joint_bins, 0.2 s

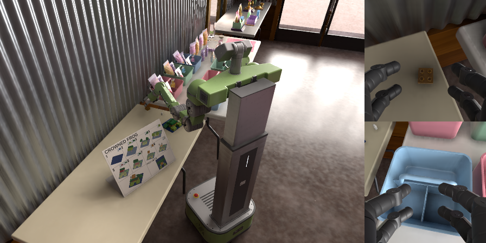R joints 38 -1 81 45 104 -147 87, 541 -353 225, 45 47 -76, 72 -69 0, 36, tips 18 -26 147, 18 26 147, -18 26 147, -18 -26 147. L joints -5 20 49 34 144 79 -91, 763 192 85, 60 17 -78, 26 -97 -1, 68, tips 18 42 147, 18 -42 147, -18 -42 146, -18 42 147. Torso joints 590. Base. Camera -924 959 1279, 67 -43 -60, -54 -84 1

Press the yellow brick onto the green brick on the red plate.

128 128 128 128 128 128 128 74 128 128 128 128 128 128 128 128 128 128 128 128 130 147 113 117 131 120 131 138 128 128 128 128 128 128 128 128 128 128 128 128 128 128 128 128
